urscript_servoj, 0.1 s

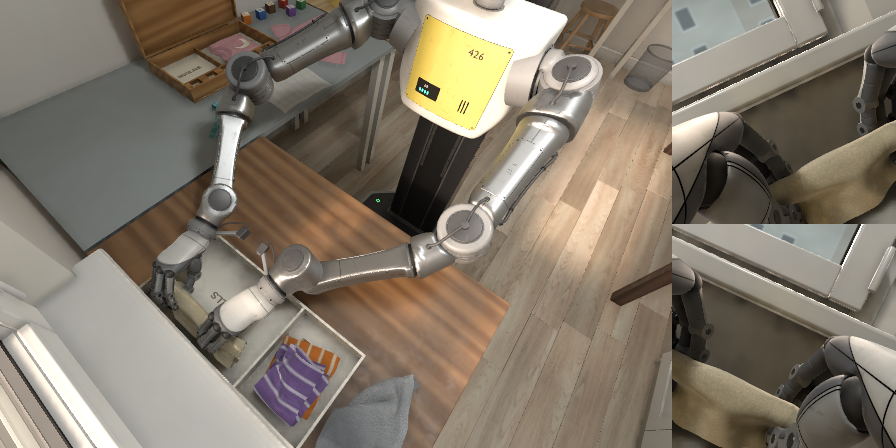R joints 64 40 -86 61 -23 -22 131, 889 -164 54, 53 25 -81, 84 0 54, 9, tips 17 40 133, 25 65 135, 7 65 135, -11 61 132. L joints 67 16 -82 49 -11 -34 114, 889 -49 53, 53 -24 -81, -84 0 -54, 8, tips 17 -40 133, 25 -65 135, 6 -63 134, -11 -63 131. Torso joints 680. Base. Camera 905 241 774, -46 -32 -83, -64 77 6
servoj([1.1117, 0.7066, -1.5061, 1.0656, -0.4056, -0.3912, 2.2897]) # right
rq_move(233) # right
set_thumb([0.017, 0.040, 0.133]) # right
set_index([0.025, 0.065, 0.135]) # right
set_middle([0.007, 0.065, 0.135]) # right
set_ring([-0.011, 0.061, 0.132]) # right
servoj([1.1673, 0.2733, -1.4317, 0.8580, -0.1858, -0.5876, 1.9938]) # left
rq_move(235) # left
set_thumb([0.017, -0.040, 0.133]) # left
set_index([0.025, -0.065, 0.135]) # left
set_middle([0.006, -0.063, 0.134]) # left
set_ring([-0.011, -0.063, 0.131]) # left
set_torso([0.680])
set_base([0.000, 0.000, 0.0000])

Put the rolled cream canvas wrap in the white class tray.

servoj([1.0978, 0.6970, -1.4910, 1.0511, -0.4243, -0.3853, 2.2927]) # right
rq_move(255) # right
set_thumb([0.018, 0.054, 0.128]) # right
set_index([0.023, 0.055, 0.132]) # right
set_middle([0.006, 0.061, 0.133]) # right
set_ring([-0.011, 0.059, 0.132]) # right
servoj([1.1572, 0.2677, -1.4268, 0.8488, -0.2042, -0.5823, 2.0026]) # left
rq_move(255) # left
set_thumb([0.018, -0.052, 0.129]) # left
set_index([0.024, -0.057, 0.132]) # left
set_middle([0.006, -0.061, 0.133]) # left
set_ring([-0.011, -0.061, 0.130]) # left
